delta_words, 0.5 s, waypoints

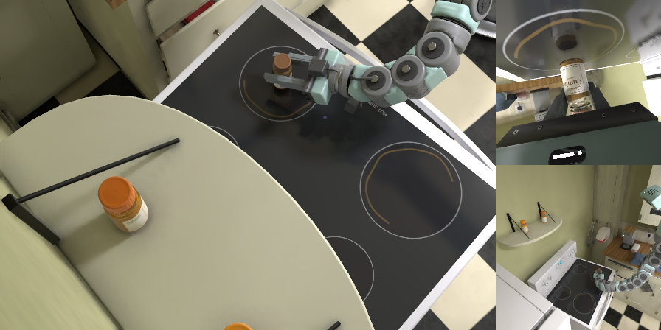R 13 1493 730, -86 36 36, -39 0 -92, 42. Base. Camera 2479, -3 95 32, 100 3 0

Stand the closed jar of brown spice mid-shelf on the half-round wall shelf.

R right 11 up 101 near 41 ccw 6 tipright 2 close 10
